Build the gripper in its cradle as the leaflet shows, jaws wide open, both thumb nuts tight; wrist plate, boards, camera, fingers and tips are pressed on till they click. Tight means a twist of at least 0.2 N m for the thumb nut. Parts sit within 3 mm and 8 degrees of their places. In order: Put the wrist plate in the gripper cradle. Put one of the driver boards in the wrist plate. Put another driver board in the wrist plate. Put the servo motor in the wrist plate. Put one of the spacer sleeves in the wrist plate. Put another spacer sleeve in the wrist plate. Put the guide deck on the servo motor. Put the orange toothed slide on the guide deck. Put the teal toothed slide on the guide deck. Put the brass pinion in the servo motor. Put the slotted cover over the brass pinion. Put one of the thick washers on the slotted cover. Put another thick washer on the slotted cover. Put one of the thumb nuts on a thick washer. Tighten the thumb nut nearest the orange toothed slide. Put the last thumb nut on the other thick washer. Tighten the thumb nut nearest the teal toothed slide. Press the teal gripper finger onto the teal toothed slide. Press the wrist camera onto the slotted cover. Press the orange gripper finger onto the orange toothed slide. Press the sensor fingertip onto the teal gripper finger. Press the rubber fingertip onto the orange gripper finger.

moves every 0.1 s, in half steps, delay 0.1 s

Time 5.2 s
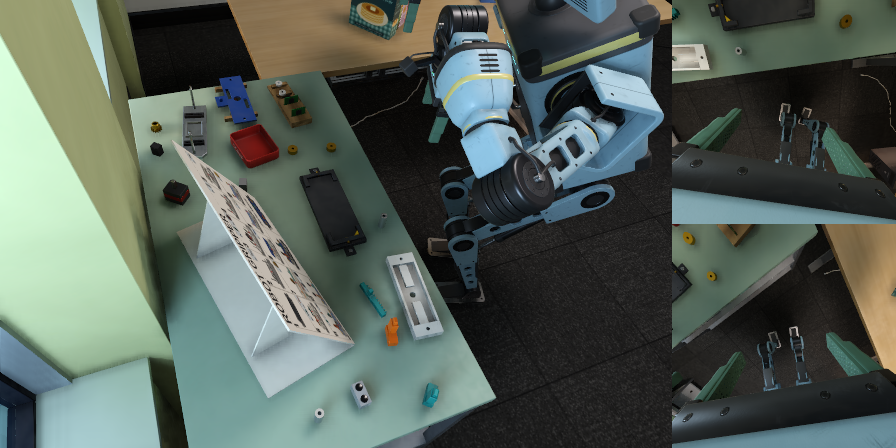C554 R561651512500600500501500600110e571630579 L571664437499600500501500600110e588635366

hold
B502501503
B506504512
B512507525
B518511537
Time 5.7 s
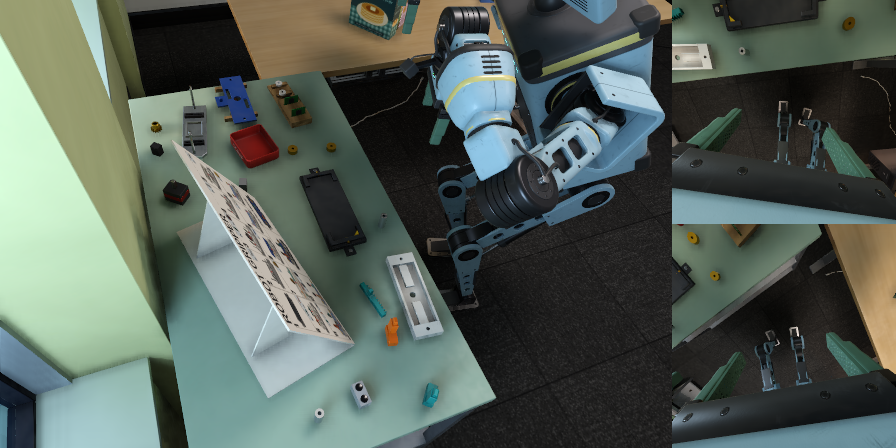C554 R559650509500600500499500600110e569630577 L571664434499600500499500600110e589635365

B523514547
B527518556
B530520565
B533522571
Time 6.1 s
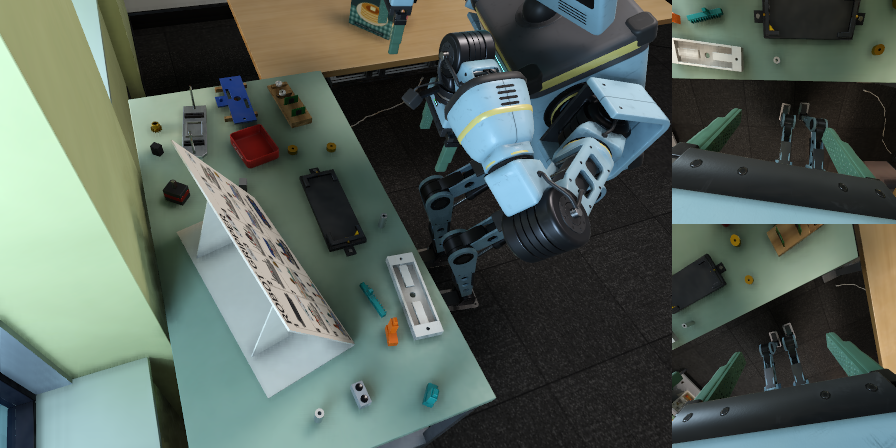C554 R547651486500600500484500599110e549630557 L569664414499600500484500599110e597635349

B535524575
B536525577
B536525577
B535524575
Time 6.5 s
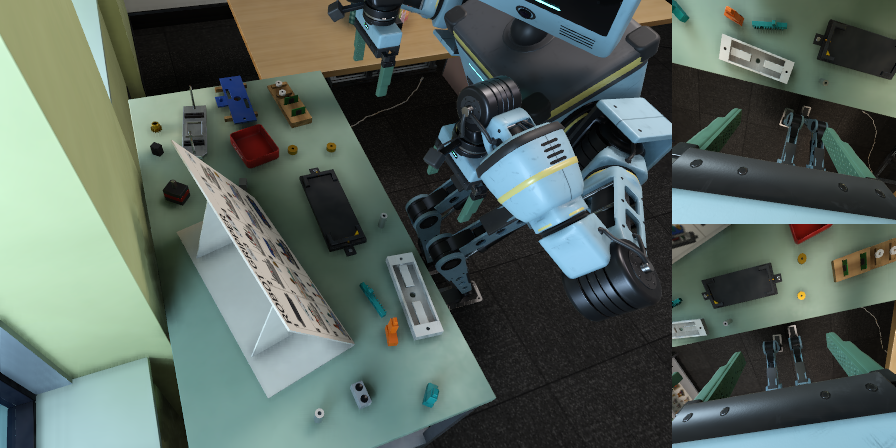C554 R534651442500600500459500591110e516630507 L575664378499600500459500591110e621635321

B533522571
B531520566
B527518558
B523515548
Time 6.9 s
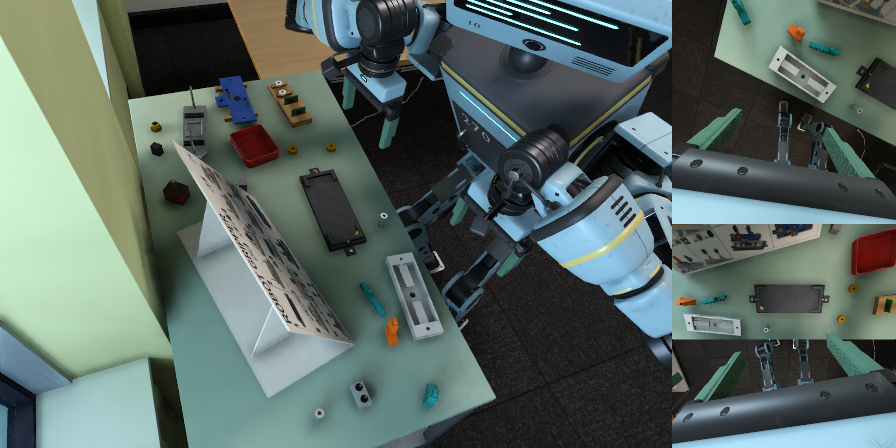C554 R533651407500600501442500581110e502630468 L585664353499600500442500581110e642635306

B518511538
B512508526
B506504514
hold
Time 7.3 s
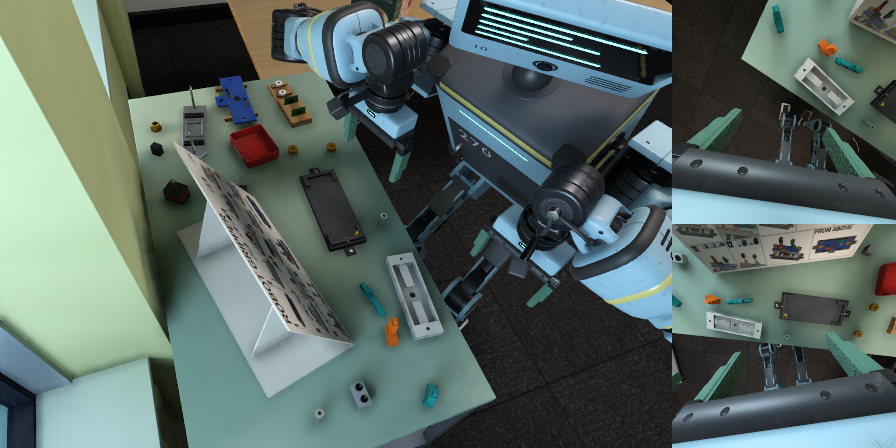C554 R535651392500600501435499576110e498630450 L591664342499600500435500576110e651635301

hold
hold
hold
hold
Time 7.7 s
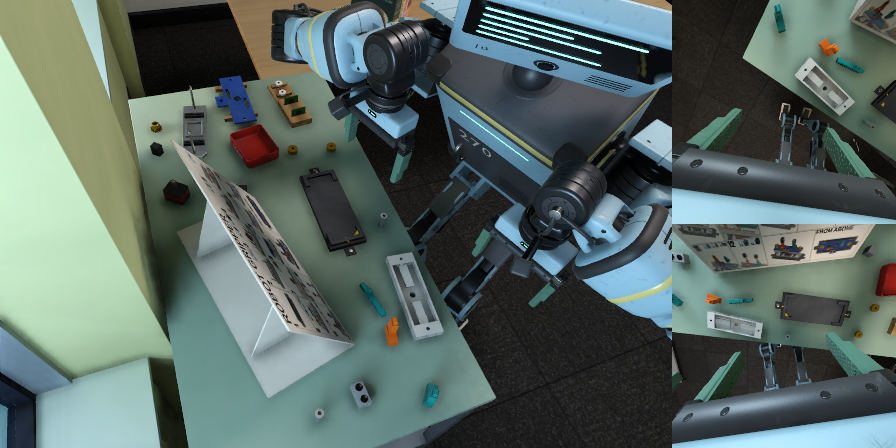C554 R535651393500600500435500576110e498630450 L591664343499600500435500576110e651635301

R480502512500508500472e492490528
R458506528500518500500e484484558
R436516544500528500500e480478590
R424528554500538500500e482478608
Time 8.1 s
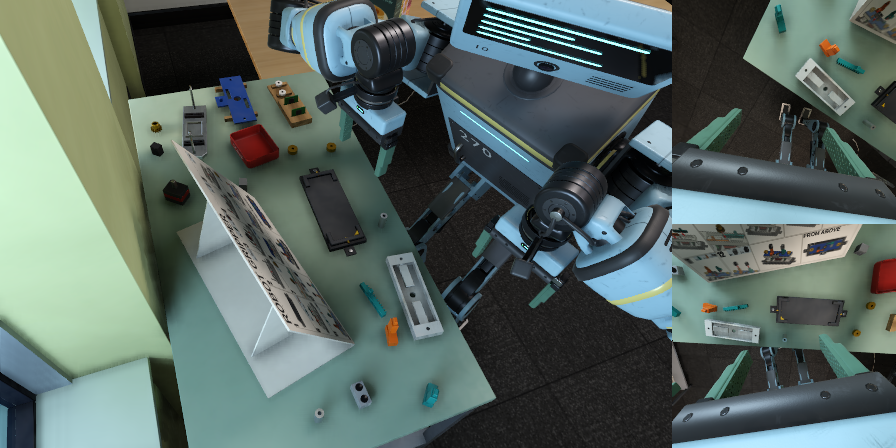C554 R527653398500600501445500583082e496627461 L591664343499600500435500576110e651635301

R416534560500544500500e488482612
R416538562500546500500e492498606
R416540562500548500500
R418540562500550500500
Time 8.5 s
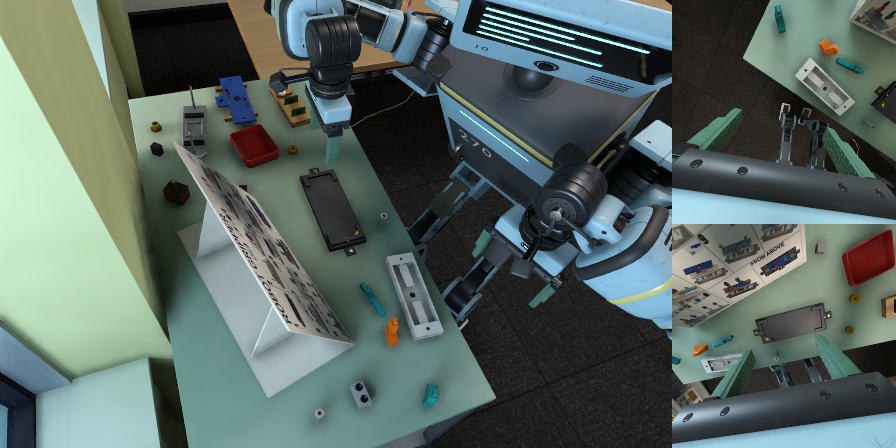C554 R511660410500600500472500596082e494625479 L591664343499600500435500576110e651635301

R418540564500552500500
R418540564500554500500
R418540564500554502500
R418540564500554502500e512522562
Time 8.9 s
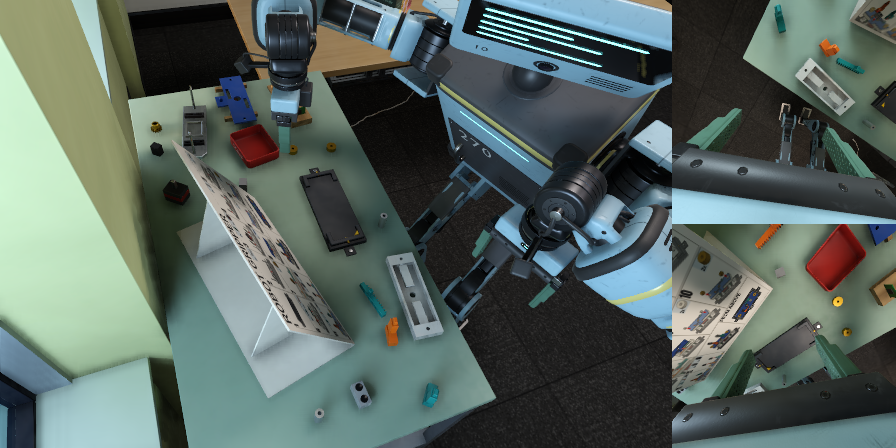C554 R494668424501600500511500599082e494632496 L591664343499600500435500576110e651635301

R420540564500556500500e514520558
R420540564500556500500e514520550
R418540564500554500500e514520544
R418540562500554502500e512518536
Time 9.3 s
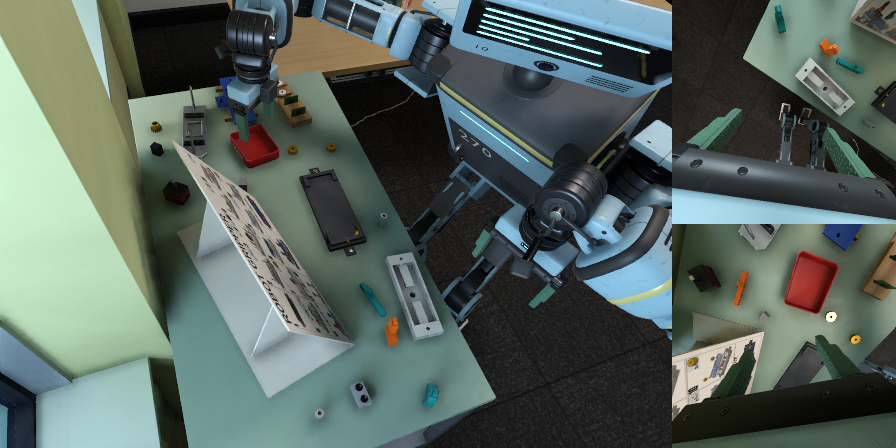C554 R474678440501600500555499584082e498638511 L591664343499600500435500576110e651635301

R418540562500552502500e512514530
R418542562500550500500e508514522
R418544562500550500500
R420544560500548502500
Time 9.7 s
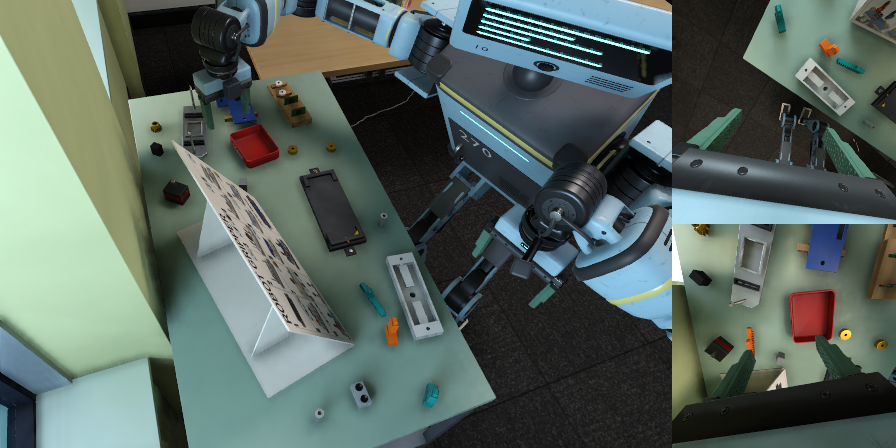C554 R459686453501600500580499560082e500641516 L591664343499600500435500576110e651635301

R420546558500544502500
R420550556500542502500
R422556552500538500500
R430560544500532500500
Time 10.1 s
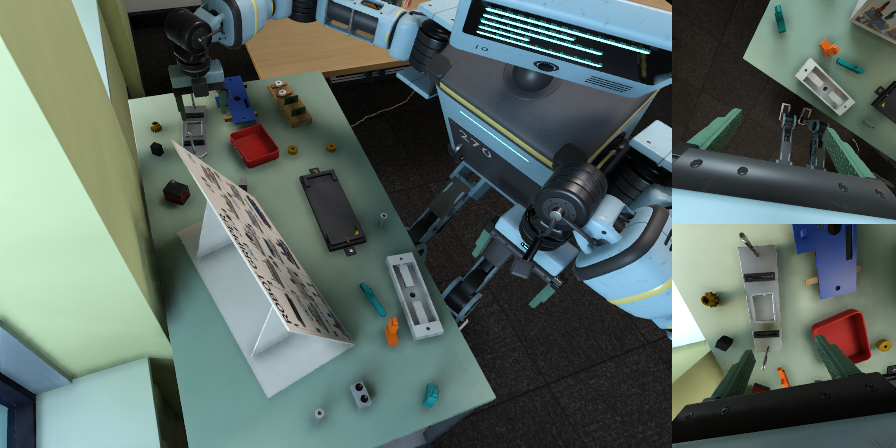C554 R442697466501600500595499530082e500644516 L591664343499600500435500576110e651635301

R450558530500520502500
R472548516500510502500
R488528504500504502500
hold
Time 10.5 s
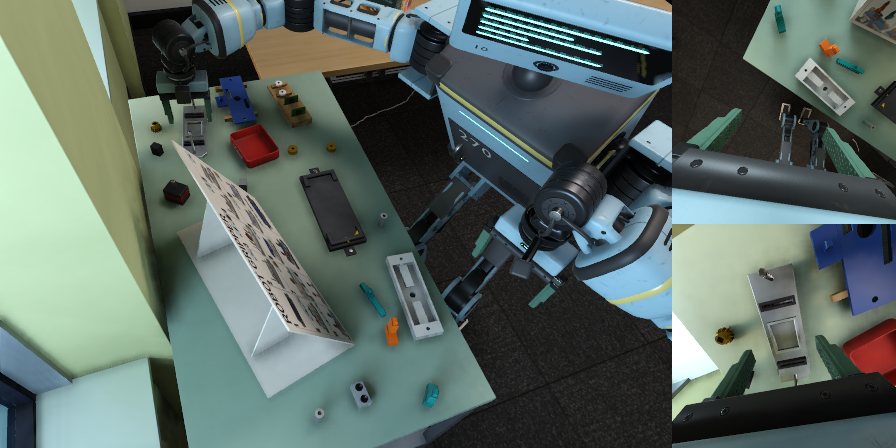C554 R433708472501600500599499517082e498648512 L591664343499600500435500576110e651635301

hold
hold
R504514504
R506528508
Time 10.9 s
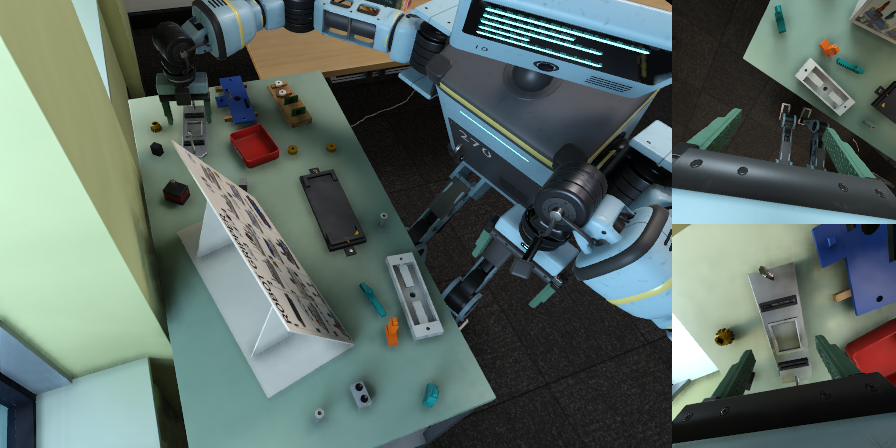C554 R433710472500600500599500517082e498649512 L591664343499600500435500576110e651635301

R506536506
R504536502
R502530500502500500500
R500520500
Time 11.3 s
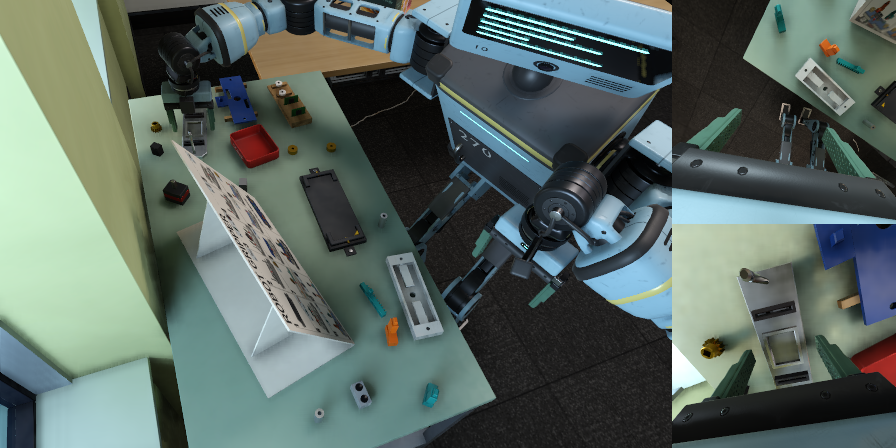C554 R434717473500600501599500517082e498651513 L591664343499600500435500576110e651635301

R500510500
hold
hold
R500500500500500500468
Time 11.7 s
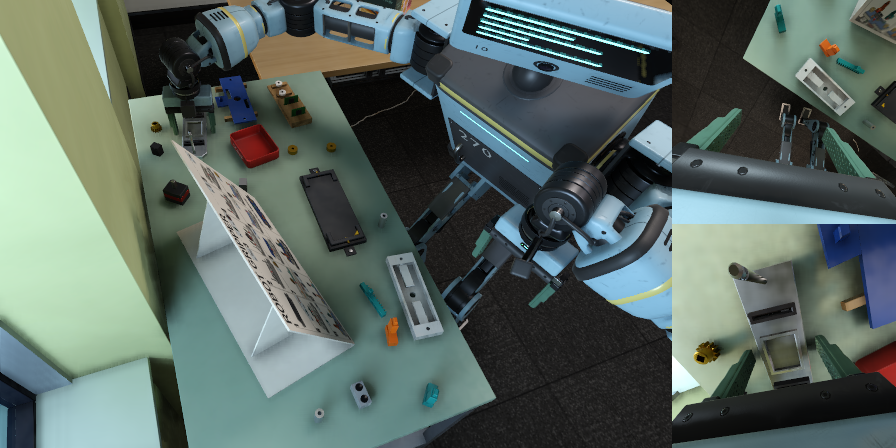C554 R434718473500600501599500517082e498651512 L591664343499600500435500576110e651635301

hold
hold
hold
hold
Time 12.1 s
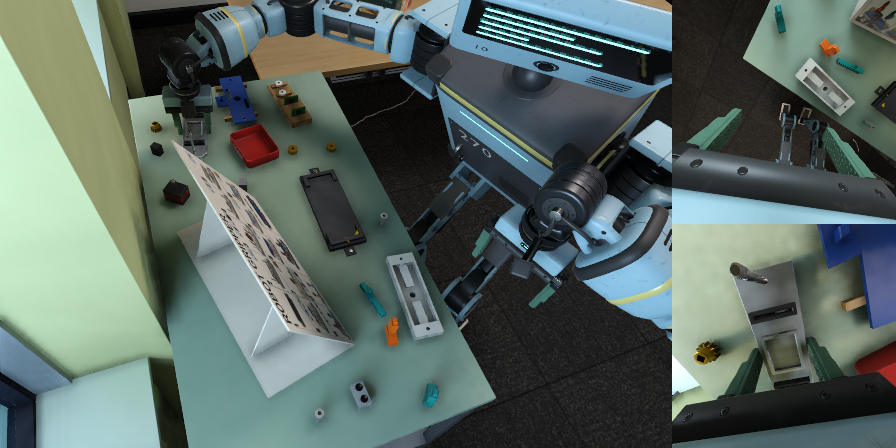C554 R434718473500600501599500517059e498651512 L591664343499600500435500576110e651635301

hold
R500498500
R500486500
R500470500
R500452500
R500440500
R500444500
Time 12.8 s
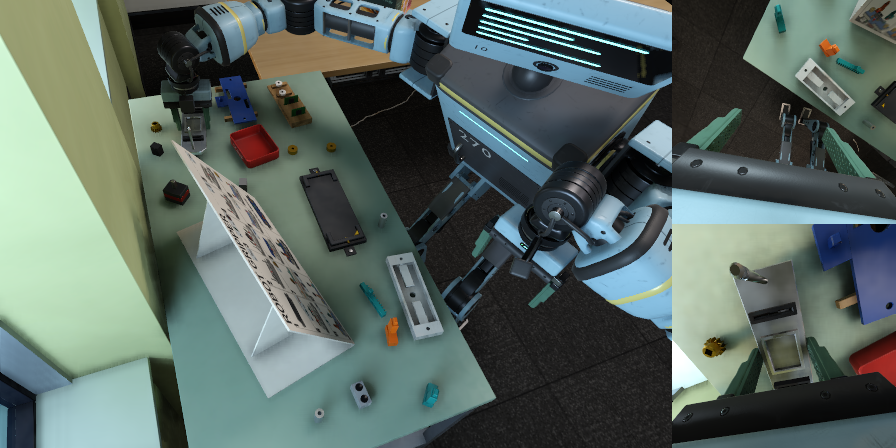C554 R434712473500600501599500517059e498649513 L591664343500600500435500576110e651635301

R500456498
R500476500
hold
hold
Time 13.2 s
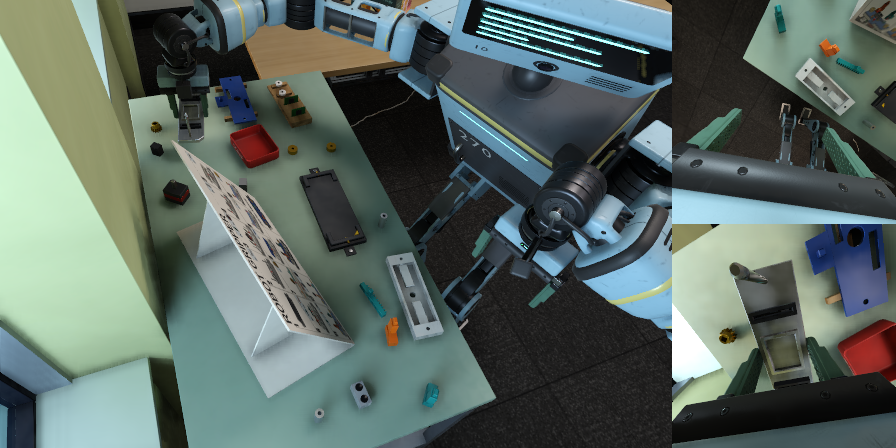C554 R434704473500600501599500517059e498647514 L591664343499600500435500576110e651635301

hold
R524492488
R548486476
R572484462498496500500
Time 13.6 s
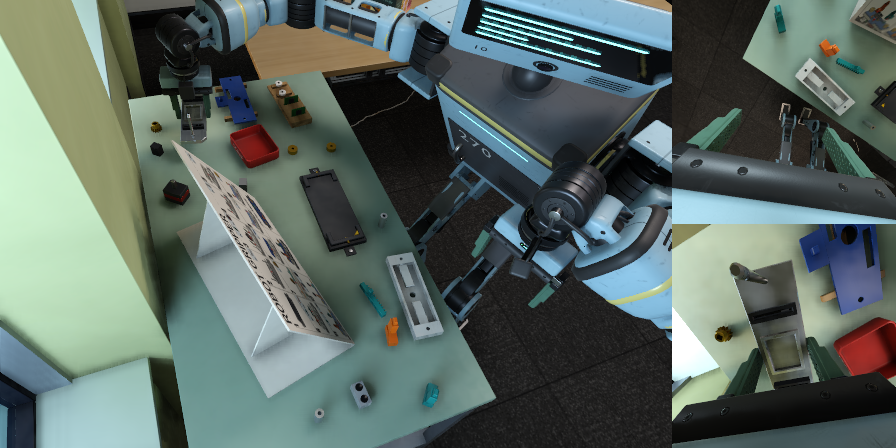C554 R437704471500600502599500517059e499647515 L591664343500600500435500576110e651635301

R588486452e514490530
R594490444500496498500
R594492438500494498500
R592496432500492498500
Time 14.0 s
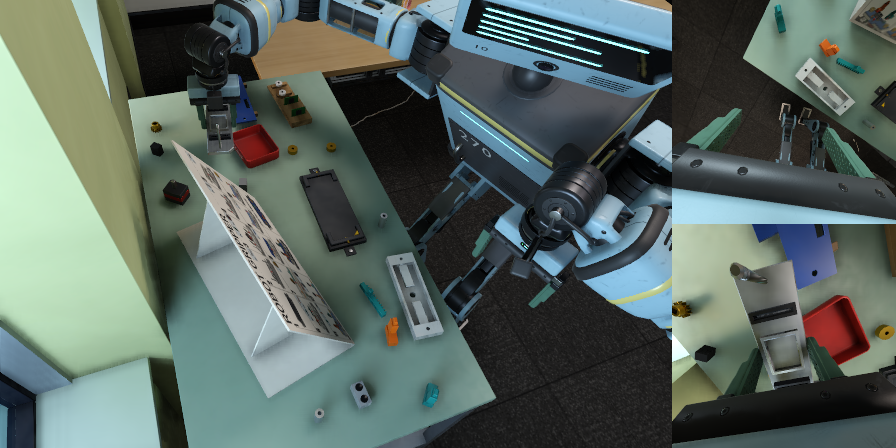C554 R458701459500600501598500521059e502646521 L591664343500600500435500576110e651635301

R588496428500492498500
R584498424500492498500
R582500420500492500500
R578502416500492500500e476494446
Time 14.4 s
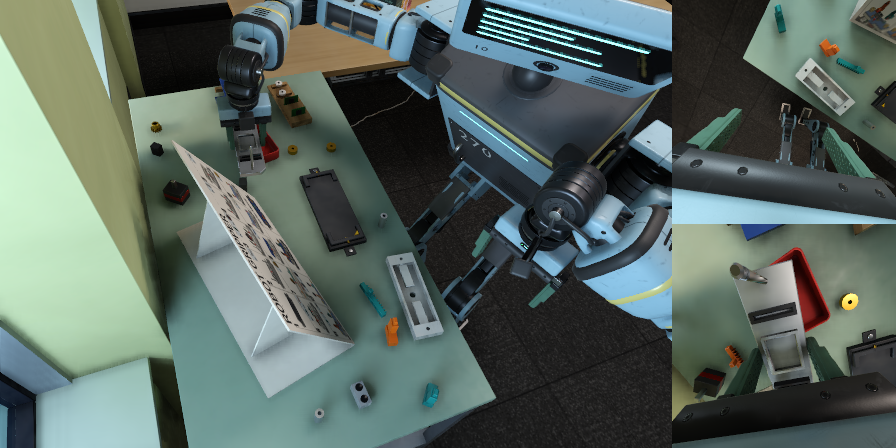C554 R473701444500600501597500526059e500646517 L591664343500600500435500576110e651635301

R574502416500494500500e476492440
R574502416500494500500e476494430
R574502416500494498500e478498422
R574502416500494498500e482498420
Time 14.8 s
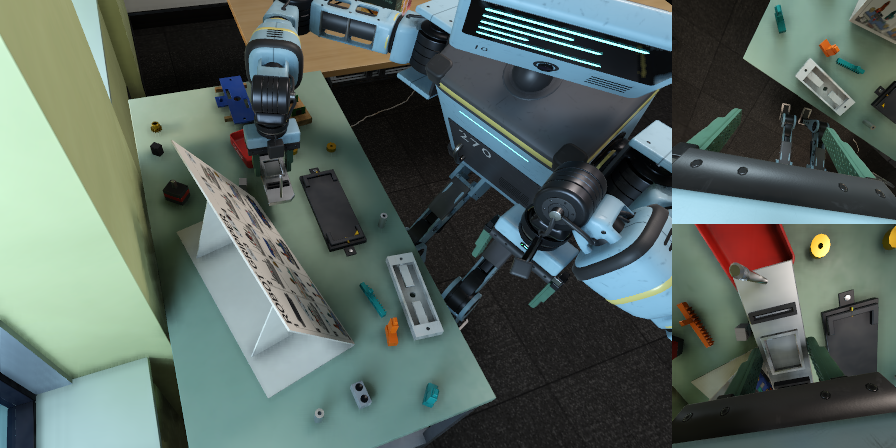C554 R490702426500600501595500530059e495645504 L591664343500600500435500576110e651635301

R572502422498494500500e486500422
R560504438e492500432
R544506458500496500500e494502454
R522498476e498494476
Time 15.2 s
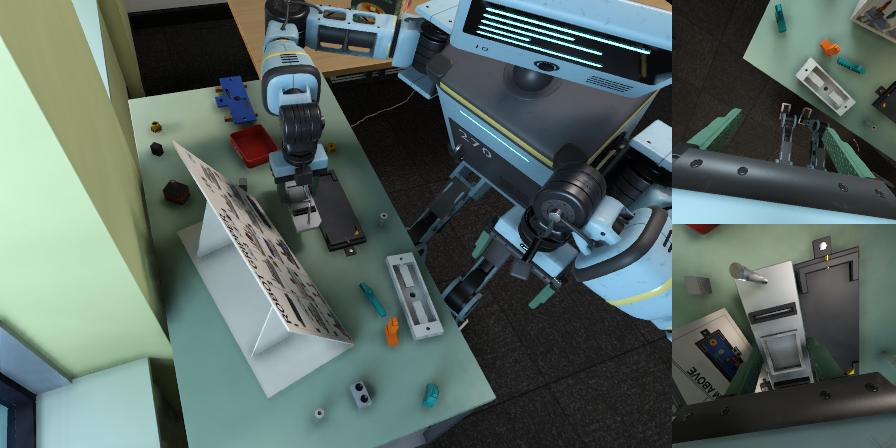C554 R503703410500600501594500533059e491646487 L591664343499600500435500576110e651635301

hold
hold
hold
hold
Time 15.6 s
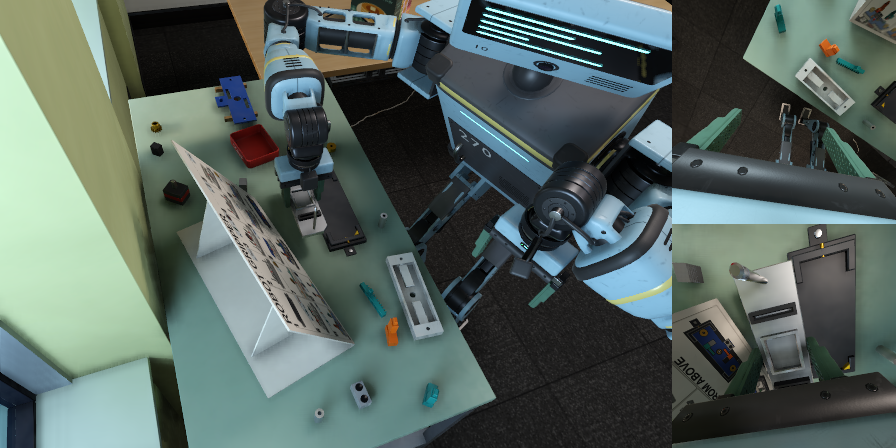C554 R505703409500600500594500534059e491645484 L591664343500600500435500576110e651635301

R500498500
R510500504
R528506512
R550514522
R570522530
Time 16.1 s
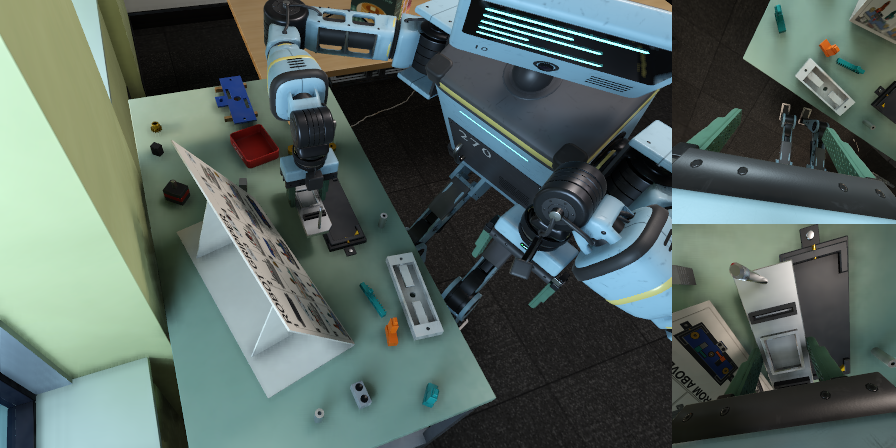C554 R511705411500600500594500534059e491646485 L591664343499600500435500576110e651635301

R568524528
R552524520
R530520512
R512510506
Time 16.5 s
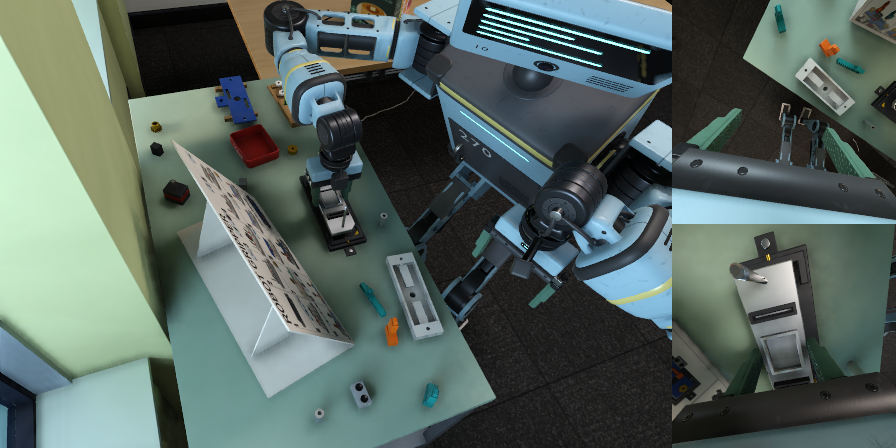C554 R522710415500600500594500534059e491649485 L591664343499600500435500576110e651635301

hold
R500496500
hold
hold
R500506500
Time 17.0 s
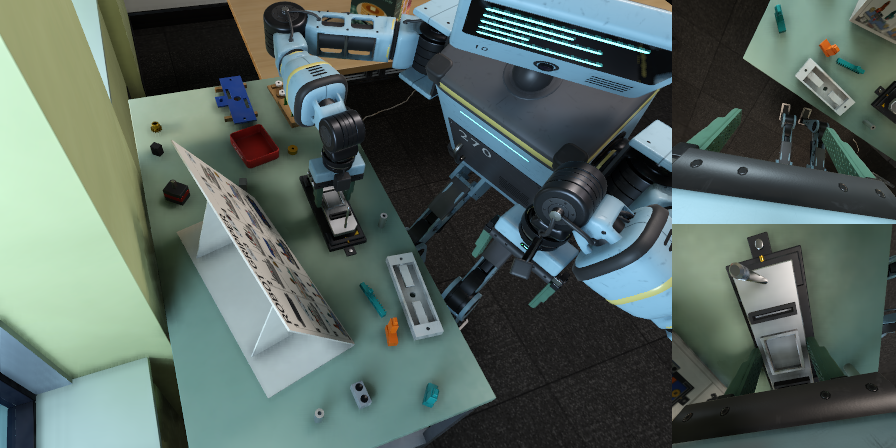C554 R522711416500600500594500534059e491649485 L591664343499600500435500576110e651635301

R502514500
R502518500
R500514500
R500514500500500502500
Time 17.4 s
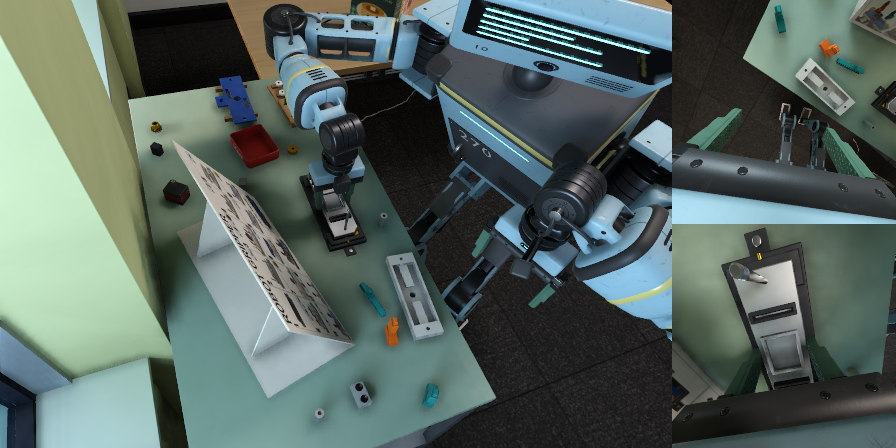C554 R523713416500600500594500534059e491651485 L591664343499600500435500576110e651635301

R500514500
R500512500
hold
hold
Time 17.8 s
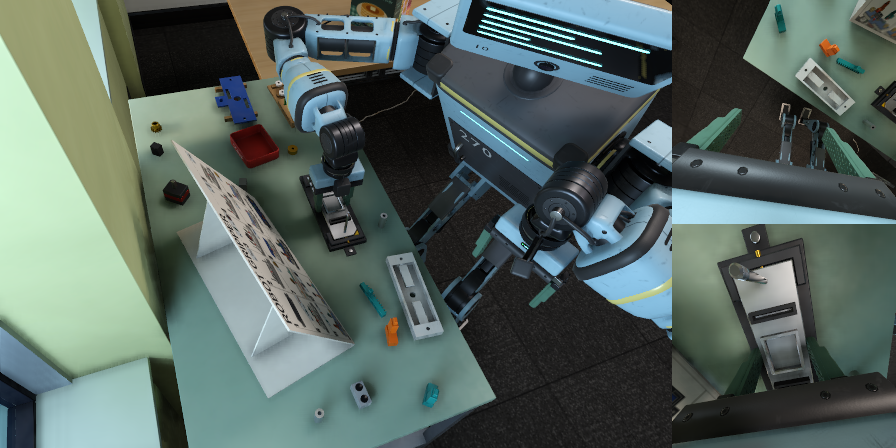C554 R523715416499600501594501534059e491652485 L591664343499600500435500576110e651635301

R500502500
R500496500e500492498
Re500490498
hold
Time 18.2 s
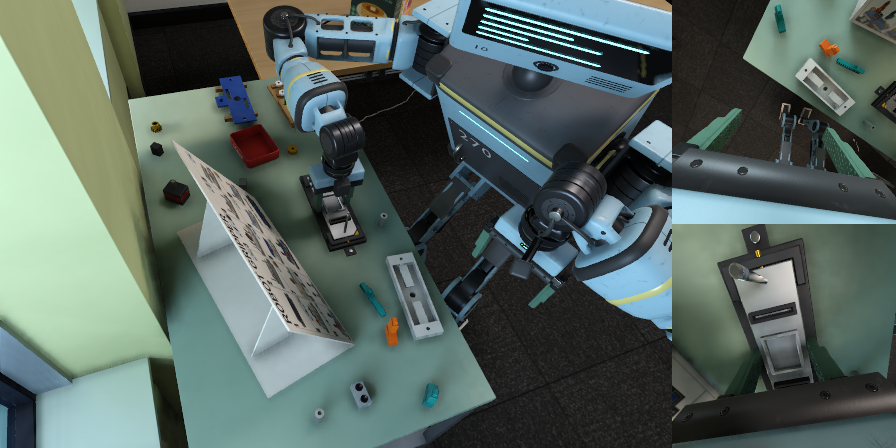C554 R523715416499600501594501534059e491651485 L591664343500600500435500576110e651635301

hold
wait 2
R500498500500500500514
R500498500500500500512
hold
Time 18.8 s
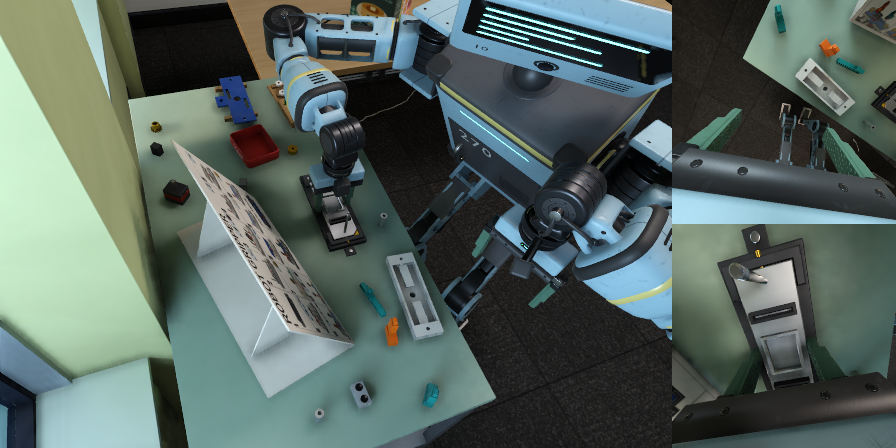C554 R523715416499600500594501534073e491651485 L591664343499600500435500576110e651635301

hold
R500496500
R500478500
R500458504500502500500
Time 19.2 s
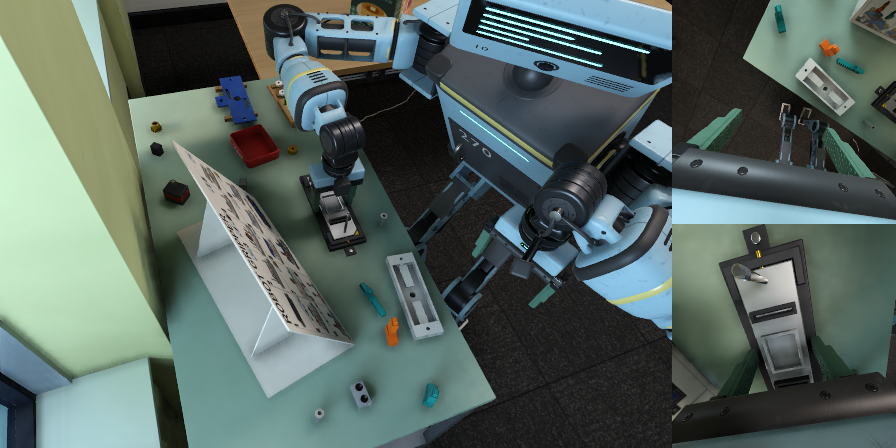C554 R523713416499600501594501534071e491650485 L591664343500600500435500576110e651635301

R496454518500510500500
R488460536500520500500
R480470562500534500500
R472478586500548498500
